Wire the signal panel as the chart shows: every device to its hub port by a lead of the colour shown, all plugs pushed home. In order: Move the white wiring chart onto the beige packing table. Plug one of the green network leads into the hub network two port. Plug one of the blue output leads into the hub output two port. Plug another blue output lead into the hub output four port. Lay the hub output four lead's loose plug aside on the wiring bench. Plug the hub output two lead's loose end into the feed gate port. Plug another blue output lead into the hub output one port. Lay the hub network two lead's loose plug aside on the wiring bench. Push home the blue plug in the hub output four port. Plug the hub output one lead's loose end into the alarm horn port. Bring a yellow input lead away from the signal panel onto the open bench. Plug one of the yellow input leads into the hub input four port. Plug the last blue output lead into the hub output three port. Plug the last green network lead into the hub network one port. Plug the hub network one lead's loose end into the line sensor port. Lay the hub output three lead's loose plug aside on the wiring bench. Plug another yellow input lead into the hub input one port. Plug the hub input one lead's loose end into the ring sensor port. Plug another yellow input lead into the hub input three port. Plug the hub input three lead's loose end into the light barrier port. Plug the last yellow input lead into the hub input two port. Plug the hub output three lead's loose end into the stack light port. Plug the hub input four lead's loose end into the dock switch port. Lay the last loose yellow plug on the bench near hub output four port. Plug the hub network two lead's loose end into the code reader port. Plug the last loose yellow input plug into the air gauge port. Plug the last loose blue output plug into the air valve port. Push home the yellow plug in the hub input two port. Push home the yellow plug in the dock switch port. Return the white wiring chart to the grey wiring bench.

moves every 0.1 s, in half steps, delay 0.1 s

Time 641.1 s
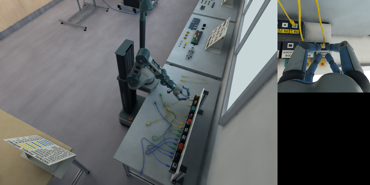C554 R600800460579556475559441555026t500476657i525500657m500521656r479500656e502711490

R500500500m500503501r497500501
Rm500502501r498500501
hold
hold
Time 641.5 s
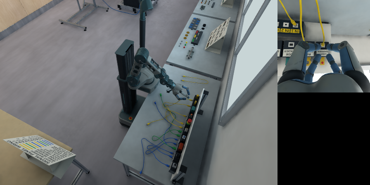C554 R599800460579556475559441555032t500474657i526500658m500525657r475500657e500711491

B496500500
B485500500
B473500500
B471500500
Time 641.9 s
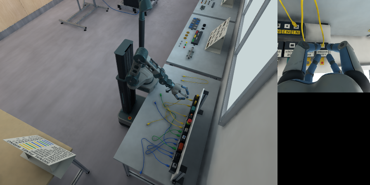C554 R596800462579556475559442555033t500474657i526500658m500526657r474500657e498711492

B480500500
hold
hold
hold
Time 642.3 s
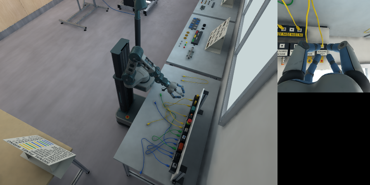C554 R589800465579556475559441555033t500474657i526500658m500526657r474500657e490711495

hold
R504494520504510511500
R511490537507520521500
R511484546510526525500e510496512
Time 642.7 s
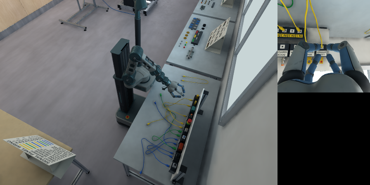C554 R590799467575561473564444552033t500474657i526500658m500526657r474500657e490711496

R510484543511530523500e522496500
R512486539512530521500e535500497
R513488542510532520500e546504496
R510490543511532519500e555504498
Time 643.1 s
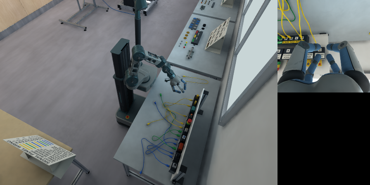C554 R591797476557574465582452532033t500474657i526500658m500526657r474500657e493710497

R513494542511534514500e560506500
R513494542510536512500e566506506
R513498542510536512500e569508509
R514500540511536510500e569508514
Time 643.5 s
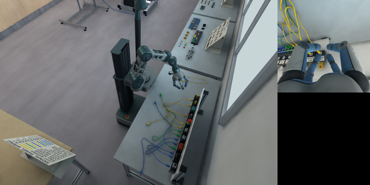C554 R593795485540582459591459507033t500474657i526500658m500526657r474500657e505711497

R513502537509536509500e568510515
R513502537508536506500e567510517
R514504536508536506500e565510518
R515506534507536504500e564510520
